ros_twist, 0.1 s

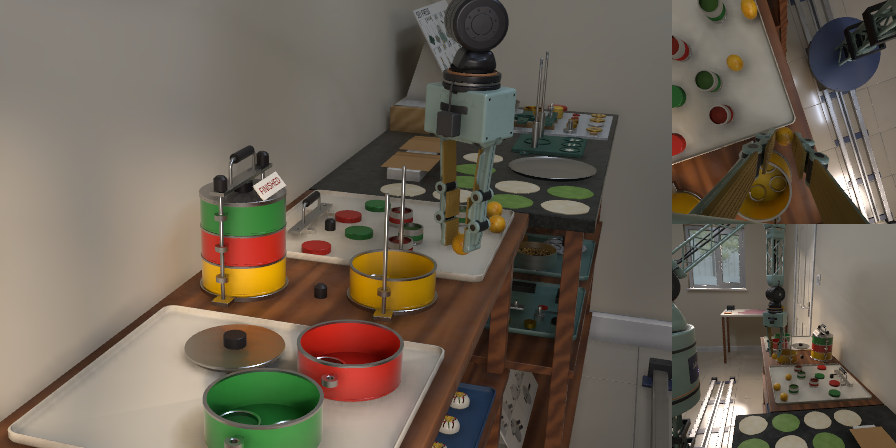R 519 240 90, 1 0 -100, -89 45 0, 33. Camera 265 1656 573, 30 -90 -31, -95 -32 2

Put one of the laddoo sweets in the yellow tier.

twist: {linear: {x: 0.089, y: 0.151, z: 0.056}, angular: {x: -0.01, y: 0.02, z: -0.41}}
gripper: {position: 0.032}
